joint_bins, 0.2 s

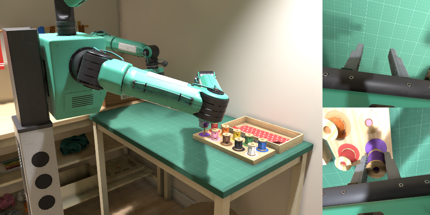R joints 69 43 -77 101 -105 91 -40, 580 -213 879, 0 0 -100, -99 -12 0, 31. L joints 94 45 -98 112 -88 75 -16, 536 156 960, 2 -15 -99, -99 -12 0, 50. Torso joints 634. Base. Camera -277 -1254 1395, 49 81 -31, 85 -52 -2

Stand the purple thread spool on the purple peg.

127 128 128 127 127 127 128 50 128 128 128 128 128 128 128 115 128 128 128 128
